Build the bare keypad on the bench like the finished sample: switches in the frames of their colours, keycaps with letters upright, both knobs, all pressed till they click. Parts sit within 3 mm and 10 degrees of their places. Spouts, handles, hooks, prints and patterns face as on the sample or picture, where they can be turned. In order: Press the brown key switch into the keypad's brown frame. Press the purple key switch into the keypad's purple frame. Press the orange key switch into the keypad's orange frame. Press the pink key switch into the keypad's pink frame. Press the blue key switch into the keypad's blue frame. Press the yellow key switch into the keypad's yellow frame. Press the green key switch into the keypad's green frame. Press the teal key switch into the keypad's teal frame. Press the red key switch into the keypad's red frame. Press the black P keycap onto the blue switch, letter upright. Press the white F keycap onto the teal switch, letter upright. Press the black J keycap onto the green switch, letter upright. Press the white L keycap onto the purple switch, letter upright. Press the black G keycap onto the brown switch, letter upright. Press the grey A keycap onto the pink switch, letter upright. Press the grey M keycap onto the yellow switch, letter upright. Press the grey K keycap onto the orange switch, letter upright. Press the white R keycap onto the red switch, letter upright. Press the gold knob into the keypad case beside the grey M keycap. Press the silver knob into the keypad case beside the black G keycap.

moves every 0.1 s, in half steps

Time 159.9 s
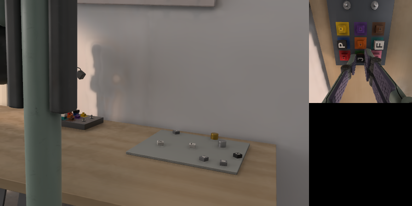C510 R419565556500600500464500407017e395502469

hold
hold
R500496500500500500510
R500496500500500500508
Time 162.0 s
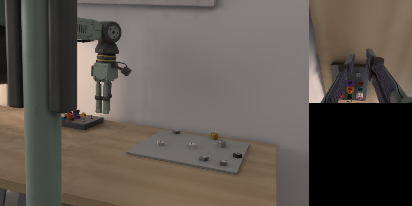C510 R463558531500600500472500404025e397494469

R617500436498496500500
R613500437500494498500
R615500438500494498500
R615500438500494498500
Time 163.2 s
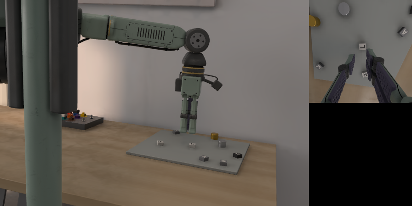C510 R528562495499600500482500402025e439494482

R519528490
R504516499
hold
R498500500
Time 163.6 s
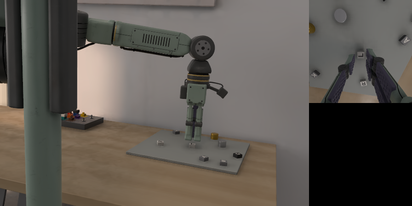C510 R531566494500600500482500402025e442496482

hold
R500500500
R500506500
R500514500
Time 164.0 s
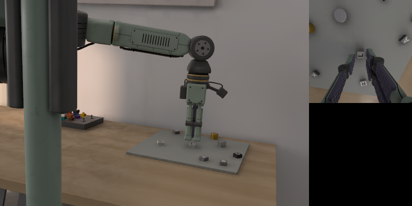C510 R531566494500600500482500402025e441496482

R500522500
R500524500
R500520500
R500514500
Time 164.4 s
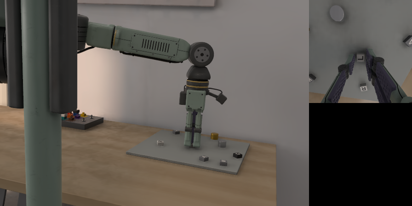C510 R531570494500600500482500402025e442498483

hold
hold
R500500500
hold
R500500500500500500475
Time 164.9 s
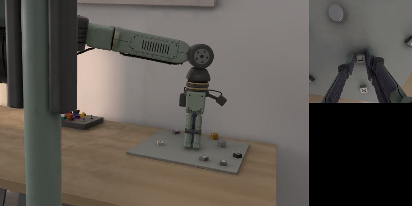C510 R531571494500600500482500402025e442499483

hold
hold
hold
hold
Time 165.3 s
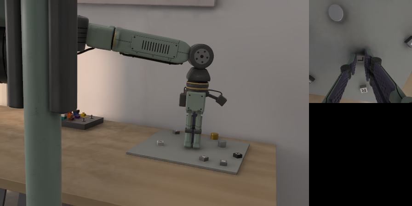C510 R531571494500600500482500402018e442499483

hold
hold
hold
R500486500
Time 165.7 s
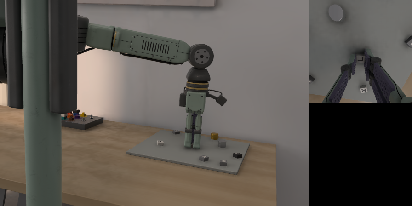C510 R531571494500600500482500402017e442499483

R498470502
R489452507
R474444515
R450458528500502500500
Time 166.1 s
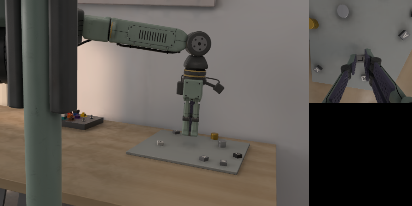C510 R528563495500600500482500402017e439494482

R426478543500504500500
R406494555498506500500
R396498562498506500500
R391500565500506500500
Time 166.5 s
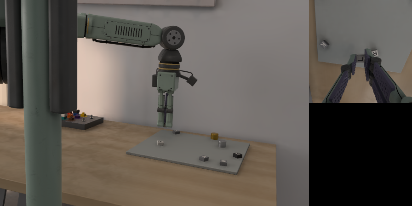C510 R508560507501600500478500402017e424493480

R389502565500506500500
R389502565500506502500
R389500565500506502500
R391500563502506502500
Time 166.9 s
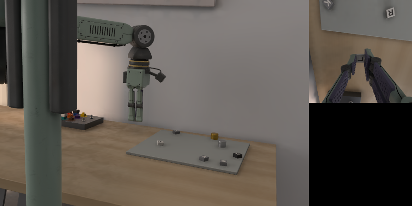C510 R488560519500600499474500403017e409494475

R389500565502506500500
R389500565500506500500
R389500567500506500500
R391500565500506502500
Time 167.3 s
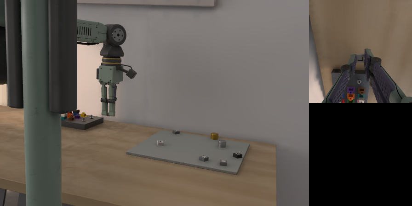C510 R465560532501600499470500405017e399496471

R391500563502506502500
R393502563502506500500
R398504560502506500500
R417510548
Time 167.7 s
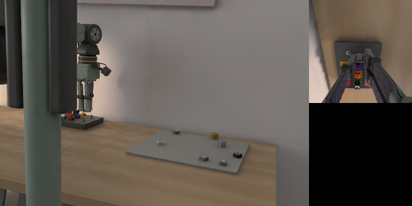C510 R441560546501600500466500406017e395497468

R437514538502504502500
R465516524
R485512510
hold
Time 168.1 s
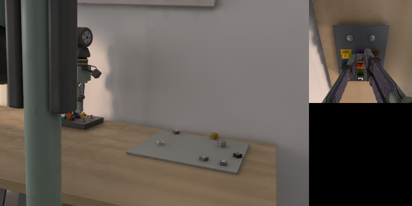C510 R434563550500600500464500407017e395499469

R500502500
hold
hold
R500502500
R500504500
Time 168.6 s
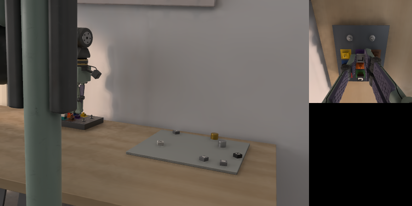C510 R434563550500600500464500407017e395500469

R500508500
R500510500
R500510500
R500512500
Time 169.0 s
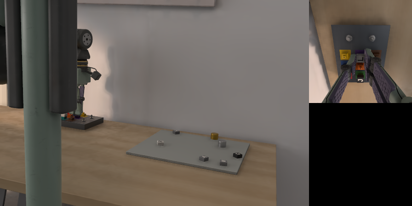C510 R434565550500600500464500407017e395500469

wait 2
R500514500
R500518500
R500524500
R500530500
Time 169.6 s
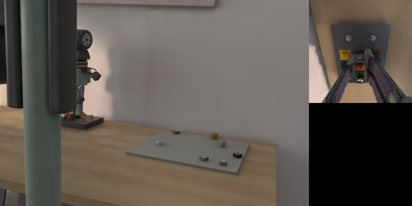C510 R434565550500600501464501407017e395501469

hold
hold
hold
R500520502
R500510502
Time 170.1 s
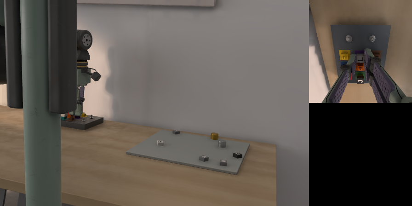C510 R434565550500600501464501407017e395501469

R500504502
R500498500
hold
R500496502
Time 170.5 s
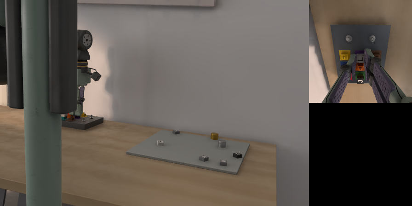C510 R434565550500600500464500407017e395500469

hold
hold
R500496500500500500510
R500496500500500500508
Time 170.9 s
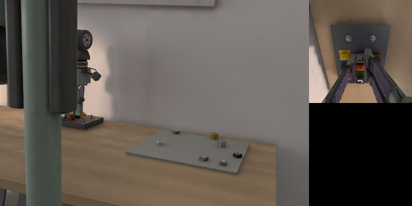C510 R434565550500600500464500407018e395500469

hold
R500500500
hold
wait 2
R500488500
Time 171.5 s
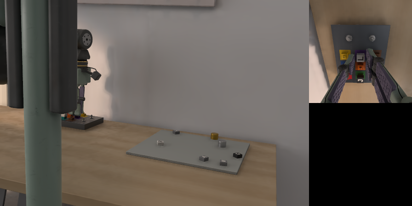C510 R434565550500600500464500407025e395500469

R502474500
R511464493500498500500
R526468483500494500500
R552480470500490500500
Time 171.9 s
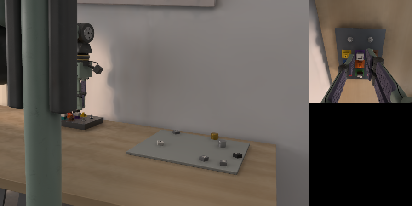C510 R436559549500600500466500406025e395497469

R576492457500486500500
R600500442500482500500e507498505
R611500435500478500500
R615500434500478500500
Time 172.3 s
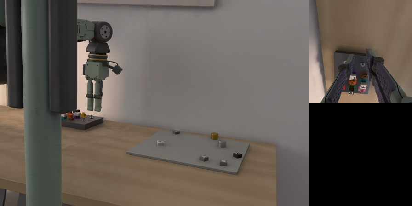C510 R452558540500600500476500403025e396496469

R617500432498478500500
R618502430498478498500
R615502432498476498500
R618500430500476500500
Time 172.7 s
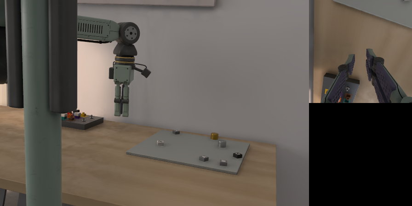C510 R478558524500600500494500400025e404493473

R618500430500476500500
R618500430500478498500
R615500434498478498500
R619500432498478500500
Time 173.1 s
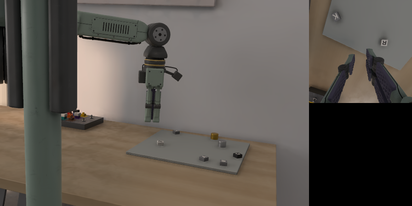C510 R499558512500600501508501400025e418491478

R617500432500476500500
R615500432500476500500
R615498432500478498500
R615500432500478498500
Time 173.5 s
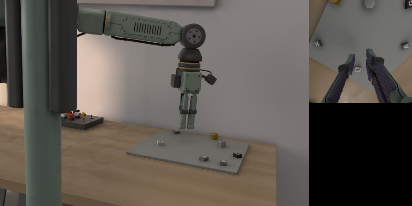C510 R524558497499600500524500403025e438490481

R615500432500478498500
R613502435500478500500
R606506439500480500500
R587522448500484498500
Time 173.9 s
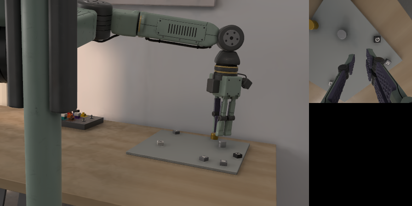C510 R550558482499600500541500409025e461490480

R565536460500486498500
R537536478
R517526490
R504516499
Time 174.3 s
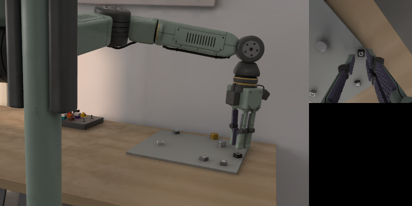C510 R560565476499600500546500411025e470494478

hold
hold
hold
hold
R500506500
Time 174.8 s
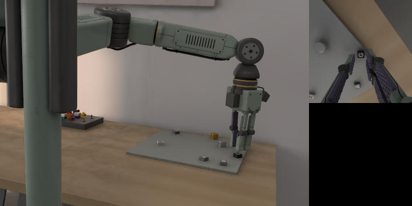C510 R560566476500600500546500411025e470494478

R500514498
R500522498
R500524500
R500520500
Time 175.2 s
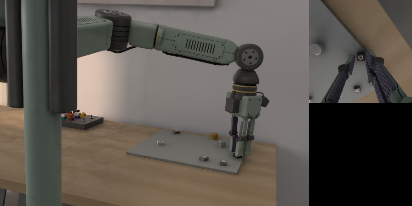C510 R560570476500600500546500411025e470496478

R500516500
hold
hold
hold
R500500500500498500475
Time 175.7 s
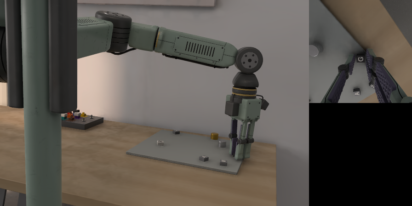C510 R560571476500600500546500411025e470497478

hold
R500500500500500500500
hold
hold
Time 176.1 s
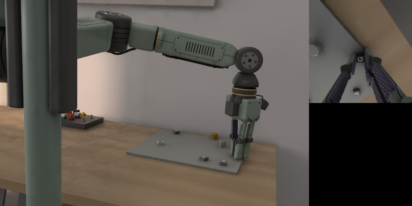C510 R560571476500600500547500412018e470497478

hold
hold
hold
R500486500
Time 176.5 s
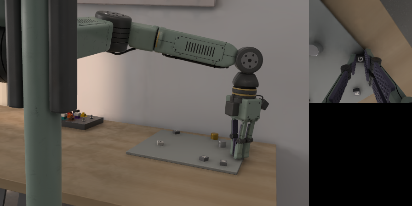C510 R560571476500600500547500412017e470497478

R498470502
R489450507500502500500
R474444513500506500500
R446458526500510500500
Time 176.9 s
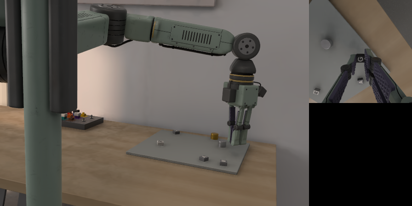C510 R556561478500600500544500410017e467492478

R421480538500514500500
R401494550498518500500
R388498557498522502500
R382500560500522502500
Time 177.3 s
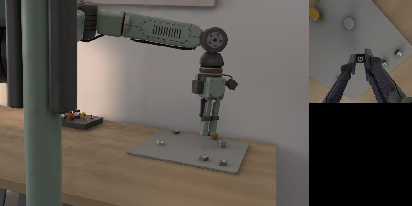C510 R535560489500600500532500405017e448490481

R379502562500522502500
R382500560500522500500e396512493
R382500560500522500500e399514487
R382500560500522502500e404506480
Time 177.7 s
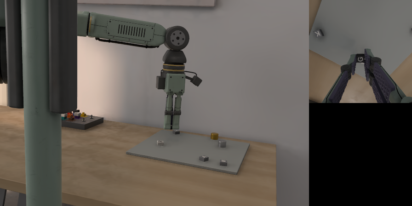C510 R511560501501600500516500401017e425492480

R379500562500522502500
R380502560500522502500
R382500560500522500500
R379500562500524500500
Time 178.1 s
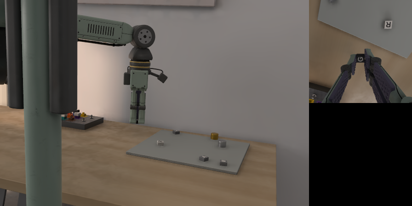C510 R486560514501600500500500400017e407493474

R382500560500524500500
R380502560500522502500
R382500560500522502500
R382500560500522502500
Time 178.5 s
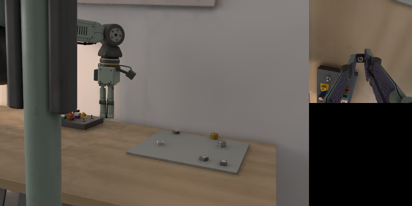C510 R461560526500600499484499401017e394494468

R382500560502522500500
R384502558502522500500
R390504555502522500500
R412510545500518502500
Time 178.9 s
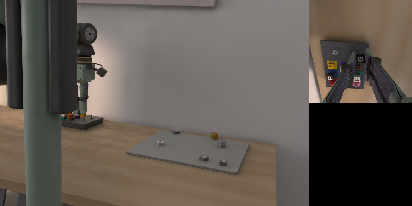C510 R438561538501600500469500405017e387497463

R431514536500514502500
R461516519
R483512510502504500500
R498506502
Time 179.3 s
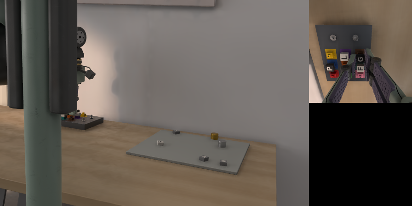C510 R430563542500600500464500407017e386499463

R500502500
hold
hold
R502502500
R502506500
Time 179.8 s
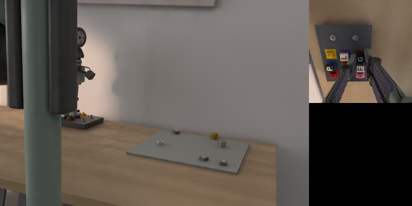C510 R430564541500600500464500407017e386499462

R500508500
R500508500
R500510500
R500510500
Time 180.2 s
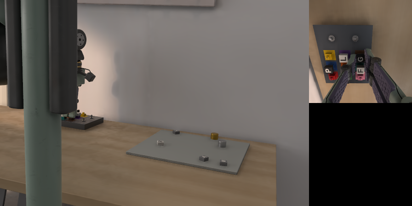C510 R430565541500600500464500407017e386500463

R500508500
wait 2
R500514500
R500518500
R500524500
R500530500
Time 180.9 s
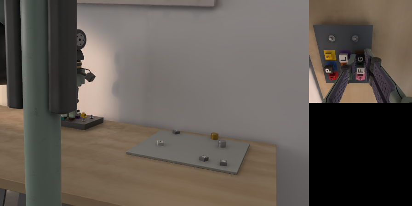C510 R430565541500600501464501407017e386500463

hold
R500530500
hold
hold
R500518500
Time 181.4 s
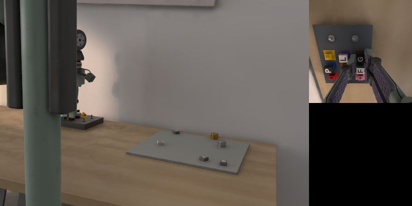C510 R430565541500600501464501407017e386500463

R500510500
R500502500
R500498500
R500496500
hold
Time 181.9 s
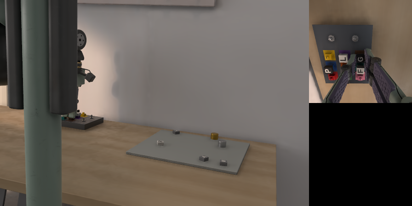C510 R430565541500600500464500407017e386500463

hold
R500496500500500500510
R500496500500500500508
hold
hold
